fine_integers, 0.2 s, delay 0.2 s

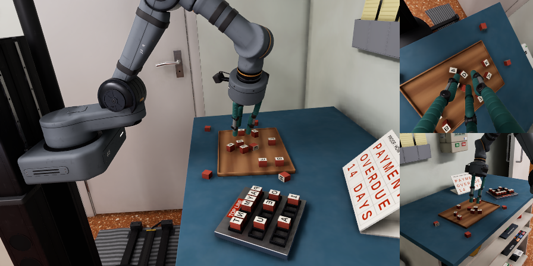R 537 106 78, -9 41 -91, -16 89 42, 34. Base. Camera 457 -711 424, -6 92 -39, 100 2 -9
53653,10642,7786,2683,-30057,-6645,3368,0,0,0

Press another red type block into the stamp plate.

53639,11462,6948,2957,-30088,-6751,3367,1,6,2
